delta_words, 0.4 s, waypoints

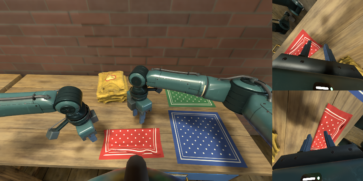R 10 453 326, 0 100 -9, 56 -7 -82, 42. L -176 449 245, 2 100 8, -54 -5 84, 42. Base. Head 0 42. Camera 1361, 0 67 74, 100 0 0

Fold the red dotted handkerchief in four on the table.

R left 58 down 6 away 1 tipnear 2 ccw 25 tipleft 3 L right 4 down 6 near 30 tipaway 2 ccw 25 tipright 2 B500500500 E500501
